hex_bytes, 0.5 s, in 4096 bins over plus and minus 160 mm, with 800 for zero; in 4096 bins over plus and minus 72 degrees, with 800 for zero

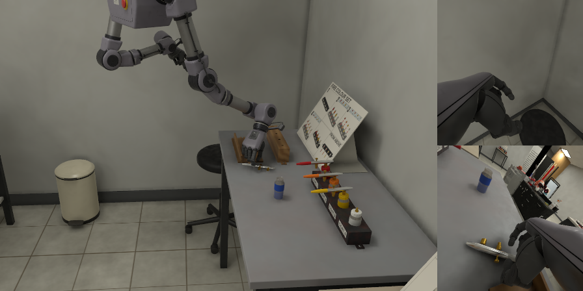R 164 809 1587, -1 100 -3, -53 -3 -85, 14, tips 16 26 108, 23 67 110, 5 44 74, -11 40 66, -27 38 60. L -157 573 2240, 47 88 -4, -9 0 -100, 28, tips 15 -17 125, 23 -76 126, 5 -43 74, -11 -40 66, -27 -38 59. Base. Camera 826, 1 42 91, 100 -1 0

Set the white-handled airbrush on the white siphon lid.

8018018EA800800800D9A800800800800800800800800800800800800800800800800800800800800800B5C800800800800800800800800800800800800800800800800800800
